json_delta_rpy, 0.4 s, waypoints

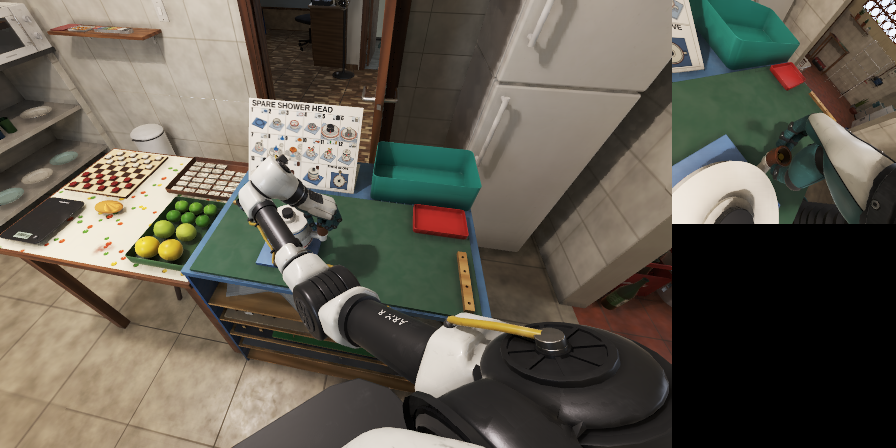R 544 -263 123, 0 0 -100, -33 -94 0, 25, tips 16 27 124, 24 66 125, 6 67 125, -10 41 57, -21 40 52. Base. Camera 64 -42 701, 59 -33 -74, -48 -87 0

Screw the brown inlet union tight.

{"arm": {"position": {"x": -0.2, "y": -0.8, "z": 0.0}, "rotation": {"roll": 0.3, "pitch": -0.3, "yaw": 31.4}, "grip": 0.35, "thumb": {"thumb_x": -0.6, "thumb_y": -6.1, "thumb_z": 0.0}, "index": {"index_x": -0.1, "index_y": 5.5, "index_z": 0.1}, "middle": {"middle_x": -0.1, "middle_y": 5.9, "middle_z": 0.1}, "ring": {"ring_x": 0.0, "ring_y": -0.9, "ring_z": 1.9}, "little": {"little_x": -0.1, "little_y": 0.0, "little_z": 1.8}}}
